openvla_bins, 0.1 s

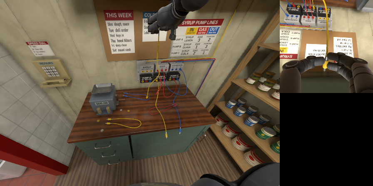R 98 -337 488, -19 -28 94, -98 10 -17, 4, tips 0 -15 159, 15 11 160, -15 12 161. Base. Camera 1603, 0 -76 -65

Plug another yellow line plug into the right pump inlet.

128 128 128 128 128 128 0 128 128 128 128 128 128 128 128 128 128 128 128
